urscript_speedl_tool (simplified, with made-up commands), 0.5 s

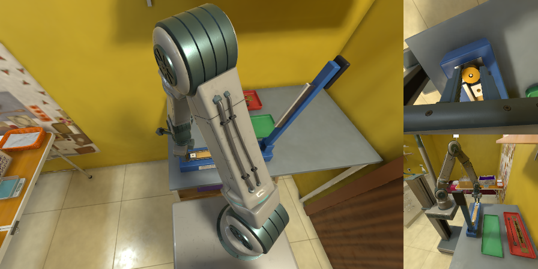R -75 672 377, 0 100 0, 16 0 99, 27. Base. Head -8 54. Camera 760, 0 81 59, 100 0 0

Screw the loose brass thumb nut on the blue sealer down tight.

speedl(in_tool([-0.001, 0.000, 0.000, -0.01, 0.00, 0.00]), a=5)
rq_move(170)
set_base([0.000, 0.000, 0.000])
set_head([0.00, 0.00])
